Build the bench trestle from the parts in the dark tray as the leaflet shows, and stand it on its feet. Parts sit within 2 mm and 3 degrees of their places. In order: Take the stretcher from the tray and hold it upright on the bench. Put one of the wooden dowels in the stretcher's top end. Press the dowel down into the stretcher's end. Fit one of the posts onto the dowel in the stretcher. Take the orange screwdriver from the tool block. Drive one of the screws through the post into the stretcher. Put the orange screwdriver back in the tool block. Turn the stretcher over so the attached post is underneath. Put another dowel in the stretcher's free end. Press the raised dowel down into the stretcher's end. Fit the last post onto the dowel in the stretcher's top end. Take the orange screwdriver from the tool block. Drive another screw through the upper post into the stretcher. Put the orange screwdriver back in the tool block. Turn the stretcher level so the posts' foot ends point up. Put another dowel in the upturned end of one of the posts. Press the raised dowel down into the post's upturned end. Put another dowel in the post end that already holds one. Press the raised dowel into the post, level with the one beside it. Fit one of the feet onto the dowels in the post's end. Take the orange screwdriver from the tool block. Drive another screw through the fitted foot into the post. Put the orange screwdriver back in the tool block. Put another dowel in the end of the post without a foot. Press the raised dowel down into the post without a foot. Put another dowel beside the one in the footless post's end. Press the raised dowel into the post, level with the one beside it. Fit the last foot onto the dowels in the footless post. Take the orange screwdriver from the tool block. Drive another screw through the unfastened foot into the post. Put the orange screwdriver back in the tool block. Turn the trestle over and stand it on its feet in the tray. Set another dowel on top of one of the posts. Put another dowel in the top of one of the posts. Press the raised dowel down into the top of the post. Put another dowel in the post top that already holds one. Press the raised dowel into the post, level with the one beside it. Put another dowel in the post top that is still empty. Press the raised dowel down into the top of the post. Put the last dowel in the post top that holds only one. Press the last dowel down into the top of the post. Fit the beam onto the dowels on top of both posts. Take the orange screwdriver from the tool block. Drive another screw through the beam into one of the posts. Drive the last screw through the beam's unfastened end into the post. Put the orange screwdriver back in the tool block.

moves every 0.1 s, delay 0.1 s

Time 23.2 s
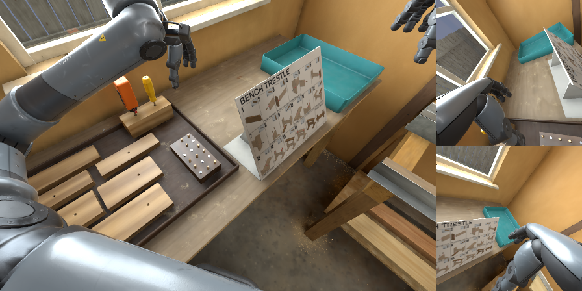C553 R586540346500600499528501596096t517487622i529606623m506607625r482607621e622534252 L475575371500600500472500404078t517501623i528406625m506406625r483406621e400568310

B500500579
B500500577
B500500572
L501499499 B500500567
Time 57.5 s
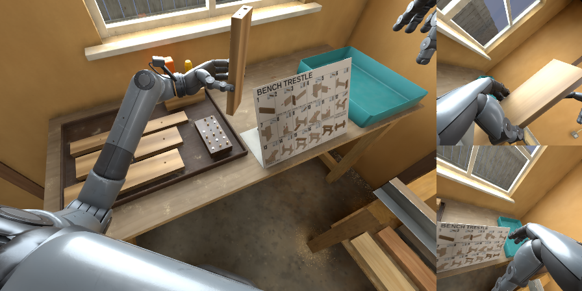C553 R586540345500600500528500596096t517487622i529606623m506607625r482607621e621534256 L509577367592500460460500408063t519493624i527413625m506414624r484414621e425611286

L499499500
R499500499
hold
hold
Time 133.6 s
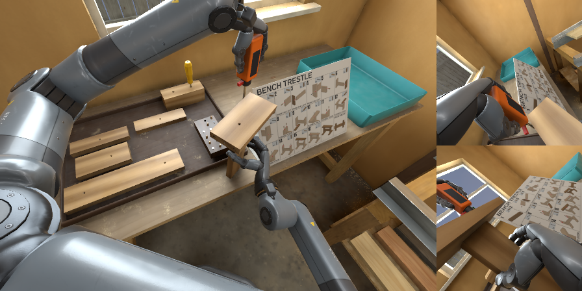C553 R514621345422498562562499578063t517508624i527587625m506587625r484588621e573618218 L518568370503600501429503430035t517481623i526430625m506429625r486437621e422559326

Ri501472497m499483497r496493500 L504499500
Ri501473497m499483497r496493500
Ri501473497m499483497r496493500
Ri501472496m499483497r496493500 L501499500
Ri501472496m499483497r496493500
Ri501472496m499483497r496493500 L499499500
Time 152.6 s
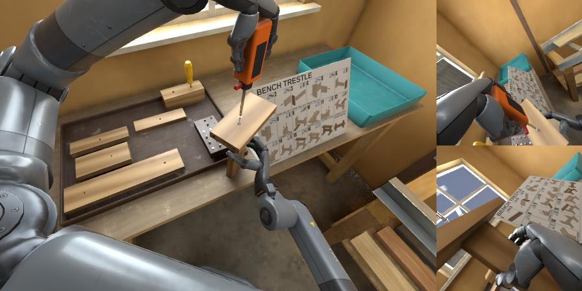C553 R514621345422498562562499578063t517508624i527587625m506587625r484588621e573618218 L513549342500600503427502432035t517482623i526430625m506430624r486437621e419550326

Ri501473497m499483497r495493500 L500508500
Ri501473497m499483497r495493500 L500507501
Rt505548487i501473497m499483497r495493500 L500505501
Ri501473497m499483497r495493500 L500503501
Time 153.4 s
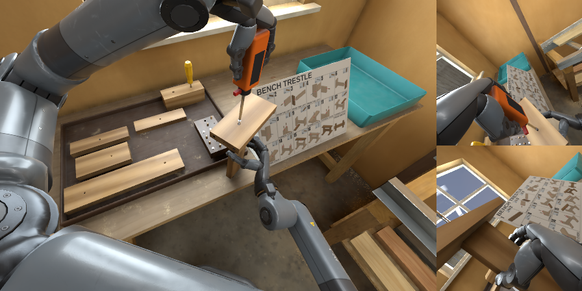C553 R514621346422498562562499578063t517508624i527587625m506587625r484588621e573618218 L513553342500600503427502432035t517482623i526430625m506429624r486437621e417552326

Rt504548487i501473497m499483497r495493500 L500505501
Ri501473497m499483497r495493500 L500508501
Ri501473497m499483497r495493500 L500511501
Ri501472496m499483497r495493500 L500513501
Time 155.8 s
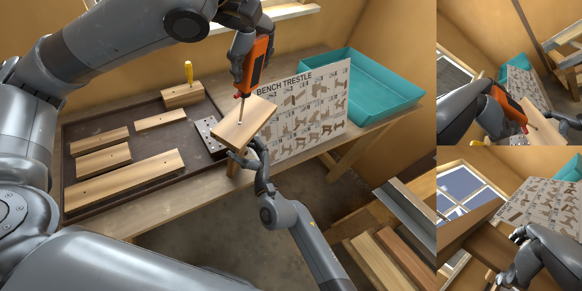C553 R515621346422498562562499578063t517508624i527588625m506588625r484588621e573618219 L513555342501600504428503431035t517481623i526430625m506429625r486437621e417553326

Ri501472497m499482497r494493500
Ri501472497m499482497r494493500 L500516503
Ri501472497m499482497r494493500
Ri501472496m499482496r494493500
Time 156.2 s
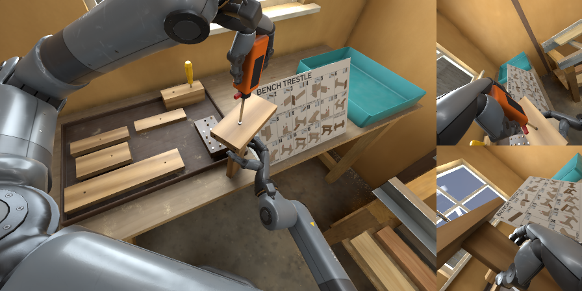C553 R515621346422498562562499578063t517508624i527588625m506588625r484588621e573618219 L513555342501600504428503431035t517481623i526430625m506429625r486437621e417553326

Ri501472496m499482496r494493500 L500516503
Ri501472497m499482497r494493500 L500516503
Ri501472497m499482497r494493500
Ri501472497m499482497r494493500 L500516503
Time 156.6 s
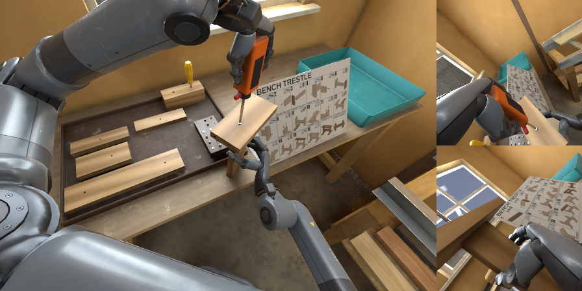C553 R515621346422498562562499578063t517508624i527588625m506588625r484588621e573618219 L513555342500600504428503431035t517481623i526430625m506429625r486437621e417553326

Ri501472497m499482497r494493500 L500516503
Ri501472497m499482497r494493500
Ri501472497m499482497r494493500 L500516503
Ri501472497m499482497r494493500 L500516503
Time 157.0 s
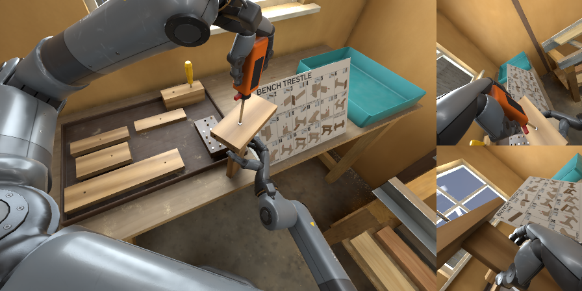C553 R515621346422498562562499578063t517508624i527588625m506588625r484588621e573618219 L513556343500600504428503431035t517481623i526430625m506429625r486437621e416553326

Ri501472496m499482496r494493500 L500516503
Ri501472496m499482496r494493500 L500516503
Ri501472497m499482497r494493500 L500516503
Ri501472497m499482497r494493500 L500516503
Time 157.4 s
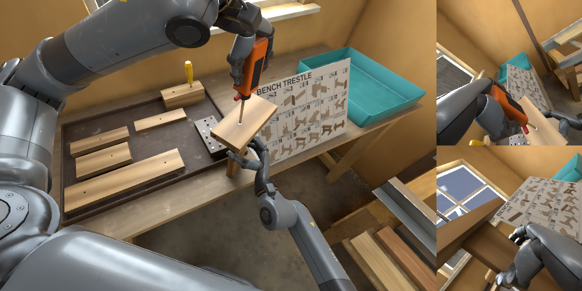C553 R515621346422498562563499578063t517508624i527588625m506588625r484588621e573618219 L513556343500600504428503431035t518481623i526430625m506430624r486437621e416554326

Ri501472497m499482497r494493500 L500516503
Ri501472497m499482497r494493500 L500516503
Ri501472497m499482497r494493500 L500516503
Ri501472497m499482497r494493500
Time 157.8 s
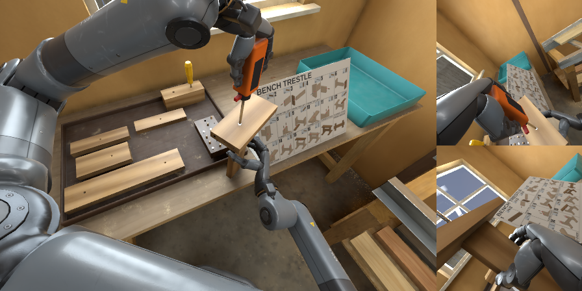C553 R515621346422498562563499578063t517508624i527588625m506588625r484588621e573618219 L513556343500600504428503431035t518481623i526430625m506430624r486437621e416554326

Ri501472497m499482497r494493500 L500516503
Ri501472497m499482497r494493500
Ri501472497m499482497r494493500 L500516502
Ri501472497m499482497r494493500
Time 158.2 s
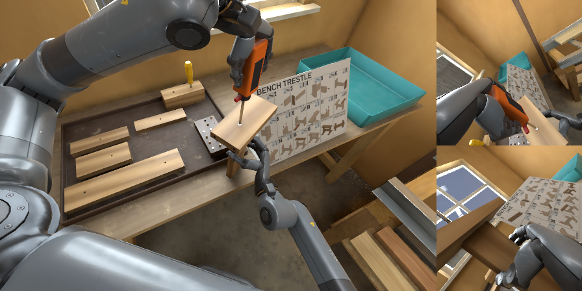C553 R515621346422498563563499578063t517508624i527588625m506588625r484588621e573618219 L513557343500600504428503430035t519481623i526429625m506430624r486437621e416554326

Ri501472497m499482497r494493500
Ri501472497m499482497r494493500 L501516503
Ri501472497m499482497r494493500
Ri501472497m499482497r494493500 L501515503
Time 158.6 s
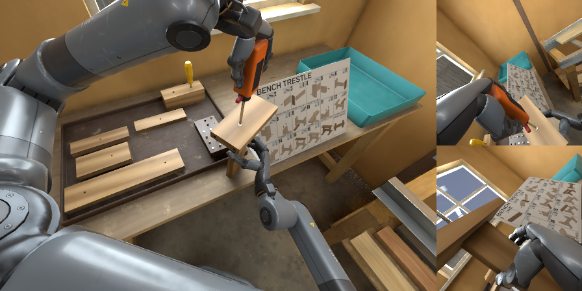C553 R515621346422498563563499578063t517508624i527588625m506588625r484588621e573618219 L513557343500600504429503430035t522482623i526429625m506431624r486437621e416554326

Ri501472497m499482497r494493500 L501510503
Ri501472497m499482497r494493500 L501505502
Ri501472497m499482497r495493500 L501499502
Ri501472497m499482497r495493500 L501492501
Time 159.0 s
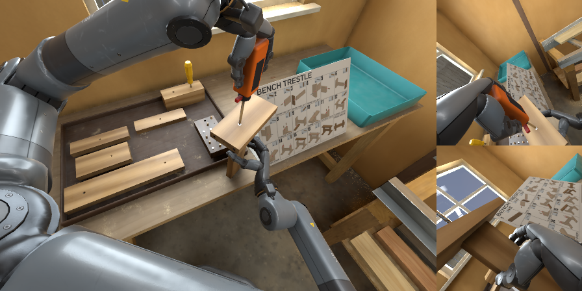C553 R515621346422498563563499578063t517508624i527588625m506588625r484588621e573618218 L513556342499600503428502431035t520481623i526429625m506430624r486437621e417553325

Ri501472497m499482497r495493500 L501484501
Ri501472497m499483497r495493500 L499479503500500499500t505457483m500516494
Ri501472497m499483497r495493500 L491483514500497499500
Ri501472496m499483497r495493500 L482489527500493500500
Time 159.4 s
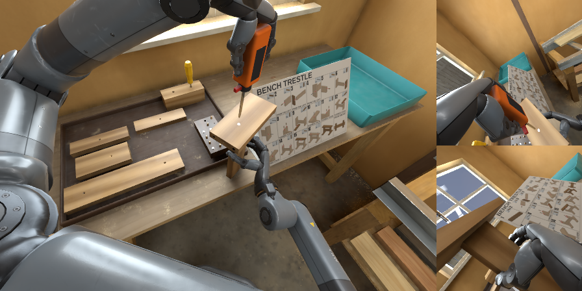C553 R514621345422498562562499578063t517508624i527587625m506588625r484588621e573618218 L513550343500600503428502431035t517481623i526429625m506429625r486437621e418551326

Ri501472496m499482497r495493500 L473492539500490500500t507457483m500517494
Ri501472497m499482497r495493500 L468491545500488499500
Ri501473497m499483497r495493500 L467492548500487499500
Ri501473497m499483497r495493500 L467495547500486500500
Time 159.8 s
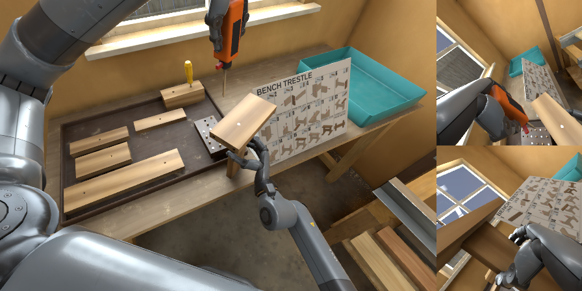C553 R514621345422498562562499578063t517508624i527587625m506588625r484588621e573618218 L501546360500600503440502420035t519481623i526429625m506429625r486437621e413549323

Ri501472497m499483497r495493500 L468500547500486500500
Ri501472497m499483497r495493500 L468505547501486500500t507457483
Ri501472497m499483497r495493500 L468512547501487500500
Ri501472496m499483497r495493500 L468517546500487500500
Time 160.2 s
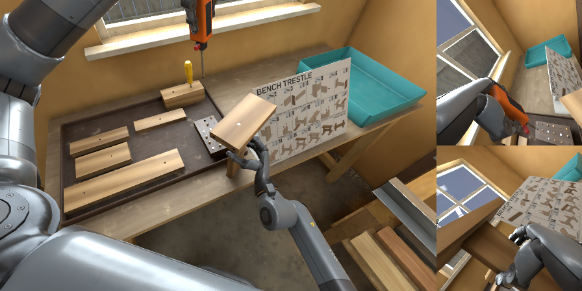C553 R514621345422498562562499578063t517508624i527587625m506588625r484588621e573618218 L486547380500600503457503410035t520481623i526429625m506430625r486437621e409548321

Ri501472496m499483497r495493500 L470522545500486500500
Ri501472497m499483497r495493500 L472525543501487500500
Ri501473497m499483497r495493500 L473530541501487500500
Ri501473497m499483497r495493500 L473532539501486500500
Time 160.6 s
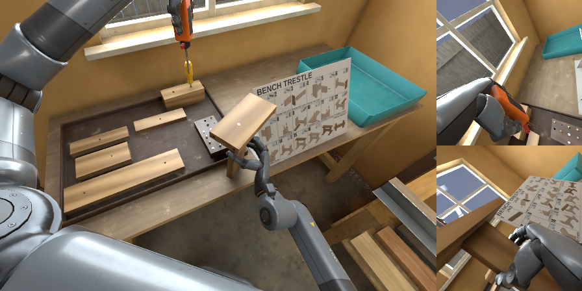C553 R514621345422498562562499578063t517508624i527587625m506588625r484588621e573618218 L473557399500600503475503403035t521481623i526429625m506430625r486437621e408551320

Ri501472497m499483497r495493500 L474535538501487500500
Ri501472497m499483497r495493500 L476537537501487500500
Ri501472497m499483497r495493500 L477540536500487499500
Ri501472496m499483497r495493500 L478540534500487499500e510511504
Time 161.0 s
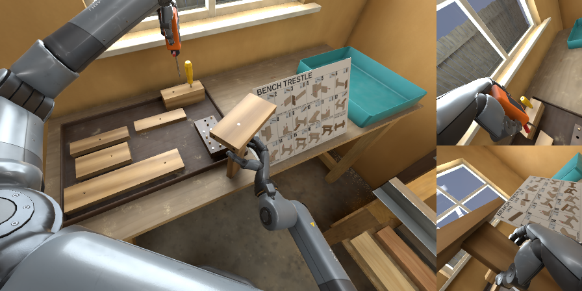C553 R514621345422498562562499578063t517508624i527587625m506588625r484588621e573618218 L461572415500600503495503400035t521481623i526429625m506430625r486437621e410556321

Ri501472496m499483497r495493500 L479542533501487500500e512510505
Ri501472497m499483497r495493500 L480542532501487500500e516510507
Ri501473497m499483497r495493500 L479543533501487500500
Ri501473497m499483497r495493500 L481539531501488500500
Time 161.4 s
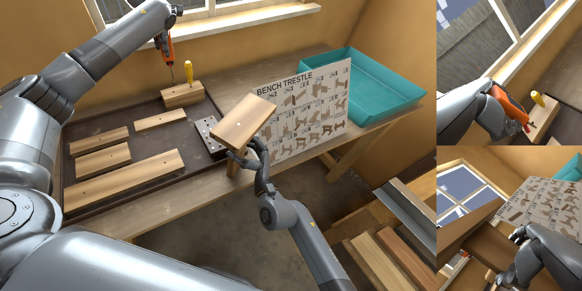C553 R514621345422498562562499578063t517508624i527587625m506588625r484588621e573618218 L452588428500600502512502401035t521481623i526429625m506430625r486437621e416560323

Ri501472497m499483497r495493500 L487529523501490500500
Ri501472497m499483497r495493500 L493519514501494500500
Ri501472497m499483497r495493500 L497508508501497501500t506457483i498529490
Ri501472496m499483497r495493500 L500503504
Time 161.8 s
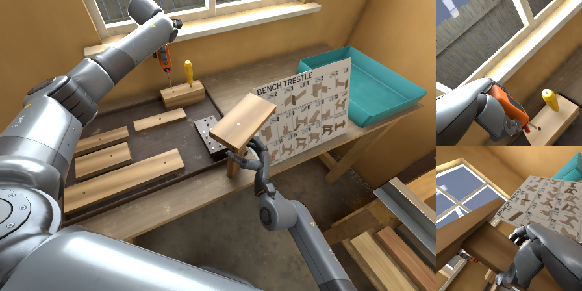C553 R514621345422498562562499578063t517508624i527587625m506588625r484588621e573618217 L445602438500600502527502404035t521481623i526429625m506430625r486437621e425563326

Ri501472496m499483497r495493500 L501500501501499500500
Ri501472496m499483497r495493500
Ri501473497m499483497r495493500
Ri501473497m499483497r495493500
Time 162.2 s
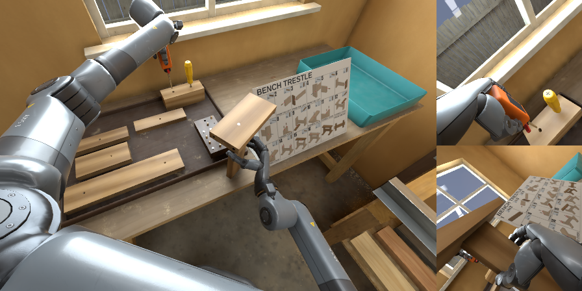C553 R514621345422498562562499578063t517508624i527587625m506588625r484588621e573618218 L444603439500600503528503404035t522481623i526429625m506431625r486437621e426563327

Ri501473497m499483497r495493500
Ri501473497m499483497r495493500
Ri501473497m499483497r495493500 L502500500
Ri501473497m499483497r495493500 L504502499499498501500
Ri501473497m499483497r495493500 L506503497499496501500
Ri501472497m499483497r495493500 L505503498
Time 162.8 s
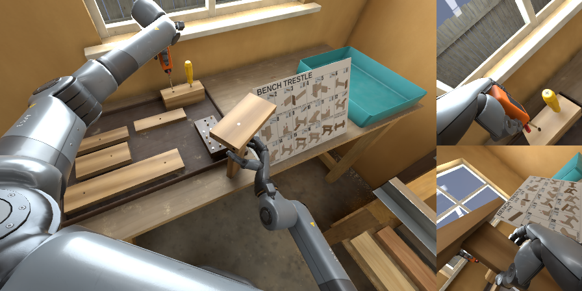C553 R514621345422498562562499578063t517508624i527587625m506588625r484588621e573618218 L445604438499600502530503405035t522481623i526429625m506431625r486437621e427563327

Ri501473497m499483497r495493500 L502504499499499500500
Ri501473497m499483497r495493500 L500506500
Ri501472496m499483497r495493500 L501508500
Ri501472496m499483497r495493500 L500511500
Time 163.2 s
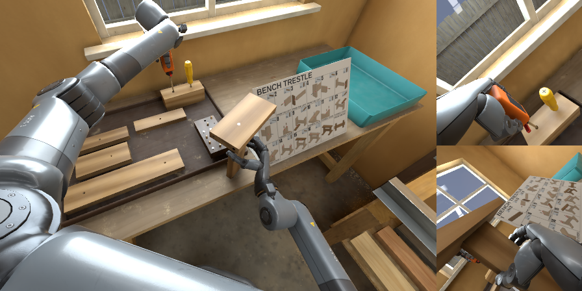C553 R514621345422498562562499578063t517508624i527587625m506588625r484588621e573618218 L446605438499600502532502405035t523481623i526429625m506431625r486437621e428564327

Ri501472497m499483497r495493500 L500514500
Ri501473497m499483497r495493500 L500519500
Ri501473497m499483497r495493500 L501521501
Ri501473497m499483497r495493500 L501521500
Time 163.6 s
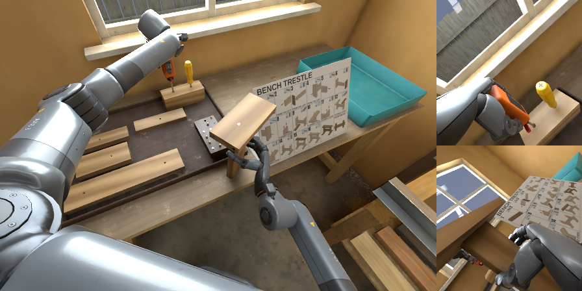C553 R514621345422498562562499578063t517508624i527587625m506588625r484588621e573618218 L446613438499600502532502405035t523481623i526429625m506431625r486437621e428567327

Ri501472497m499483497r495493500 L501519500
Ri501473497m499483497r495493500 L501513500
Ri501472496m499483497r495493500 L501509500
Ri501472496m499483497r495493500 L500504500
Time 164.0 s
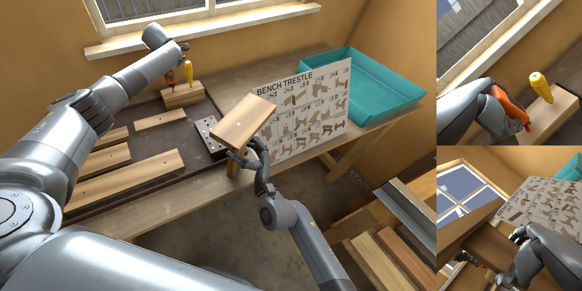C553 R514621345422498562562499578063t517508624i527587625m506588625r484588621e573618218 L446620438499600502532502405035t523481623i526429625m506431625r486437621e431570326

Ri501472497m499483497r495493500 L500502500
Ri501473497m499483497r495493500
Ri501473497m499483497r495493500
Ri501473497m499483497r495493500
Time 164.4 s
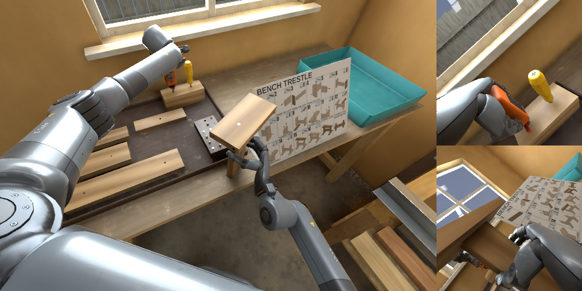C553 R514621345422498562562499578063t517508624i527587625m506588625r484588621e573618218 L446622438499600502532502405035t523481623i526429625m506431625r486437621e431570326

Ri501472497m499483497r495493500
Ri501472497m499483497r495493500
Ri501473496m499483497r495493500
Ri501472496m499483497r495493500
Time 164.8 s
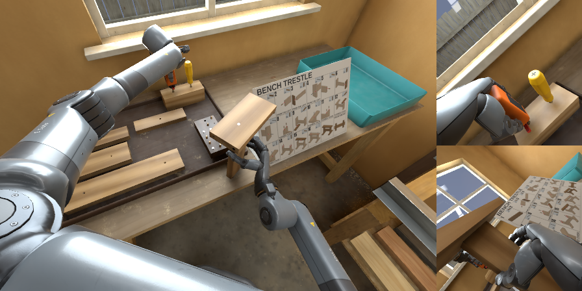C553 R514621345422498562562499578063t517508624i527587625m506588625r484588621e573618218 L446622438499600502532502405035t523481623i526429625m506431625r486437621e431570326

Ri501472496m499483497r495493500 Lt503457483
Ri501473497m499483497r495493500
Ri501473497m499483497r495493500
Ri501473497m499483497r495493500
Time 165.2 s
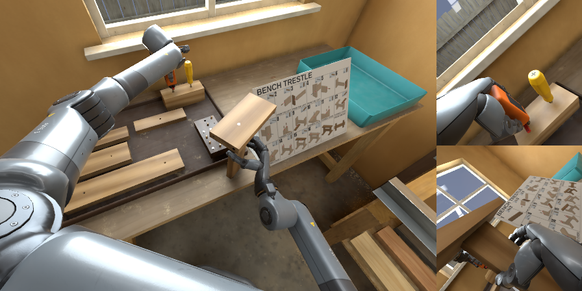C553 R514621345422498562562499578063t517508624i527587625m506588625r484588621e573618218 L446622438499600502532502405035t522481623i526429625m506430625r486437621e431570326

Ri501473497m499483497r495493500
Ri501473497m499483497r495493500
Ri501473497m499483497r495493500
Ri501473497m499483497r495493500
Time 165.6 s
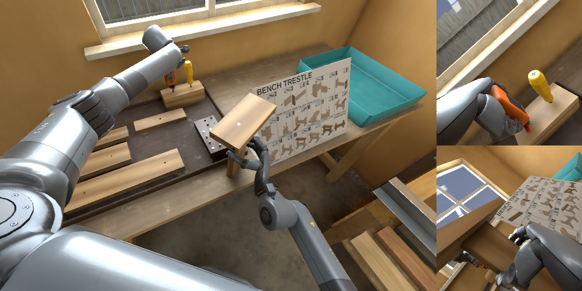C553 R514621345422498562562499578063t517508624i527587625m506588625r484588621e573618218 L446622438499600502532502405035t522481623i526429625m506430625r486437621e431570326

Ri501473497m499483497r495493500
Ri501473497m499483497r495493500
Ri501473497m499483497r495493500
Ri501473497m499483497r495493500
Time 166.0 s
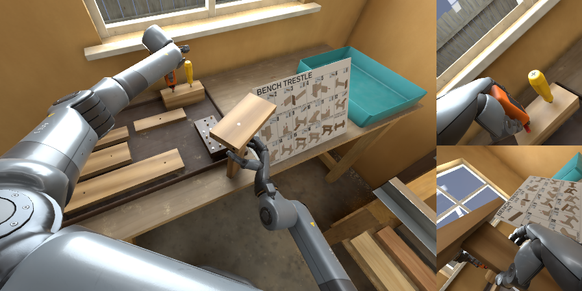C553 R514621345422498562562499578063t517508624i527587625m506588625r484588621e573618218 L446622438499600502532502405035t522481623i526429625m506430625r486437621e431570326

Ri501473497m499483497r495493500
Ri501473497m499483497r495493500
Ri501473497m499483497r495493500
Ri501473497m499483497r495493500
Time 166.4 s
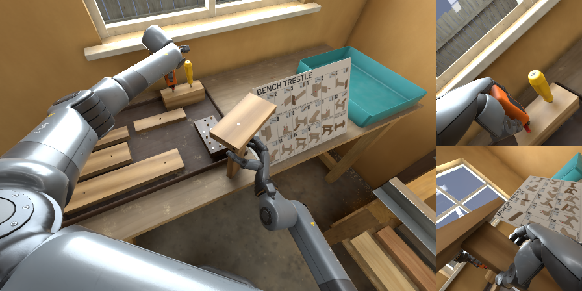C553 R514621345422498562562499578063t517508624i527587625m506588625r484588621e573618218 L446622438499600502532502405035t522481623i526429625m506430625r486437621e431570326

Ri501473497m499483497r495493500
Ri501473497m499483497r495493500
Ri501473497m499483497r495493500
Ri501473497m499483497r495493500
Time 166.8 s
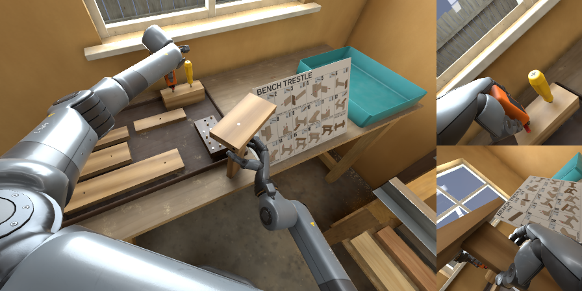C553 R514621345422498562562499578063t517508624i527587625m506588625r484588621e573618218 L446622438499600502532502405035t522481623i526429625m506430625r486437621e431570326

Ri501473497m499483497r495493500
Ri501473497m499483497r495493500
Ri501473497m499483497r495493500
Ri501473497m499483497r495493500
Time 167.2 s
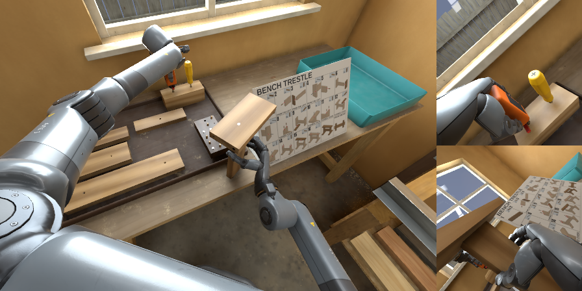C553 R514621345422498562562499578063t517508624i527587625m506588625r484588621e573618218 L446622438499600502532502405035t522481623i526429625m506430625r486437621e431570326

Ri501473497m499483497r495493500
Ri501473497m499483497r495493500
Ri501473497m499483497r495493500
Ri501473497m499483497r495493500
